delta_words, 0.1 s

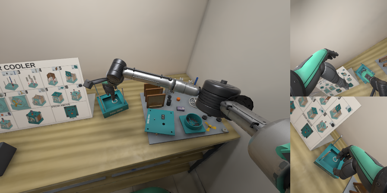R -168 412 419, 0 100 -1, -60 1 80, 35, tips 15 24 124, 21 73 125, 4 75 125, -12 76 122, -28 79 109. L -197 -16 437, 0 100 0, 23 1 -97, 96, tips 15 12 123, 21 -106 124, 4 -106 125, -13 -107 122, -28 -104 102. Base. Head -14 41. Camera 550, 1 70 71, 100 -1 0

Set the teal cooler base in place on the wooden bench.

R left 2 down 51 away 1 tipaway 0 open 6t499495501i500503500m500501500r500500500l500499500 L right 1 B500500500 E500500
